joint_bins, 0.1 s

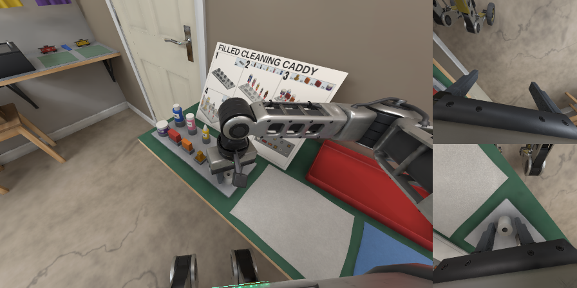R joints 74 29 -84 120 77 -95 76, 330 -60 36, 0 1 -100, -23 97 1, 42. L joints -64 83 91 122 102 -115 27, 273 419 205, 0 0 -100, 0 100 0, 110. Torso joints 344. Base. Head -5 48. Camera 119 -7 415, 67 -6 -74, -9 -100 0

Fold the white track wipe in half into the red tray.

129 128 130 129 130 127 129 97 128 128 128 128 128 128 128 255 128 128 128 128 128 128
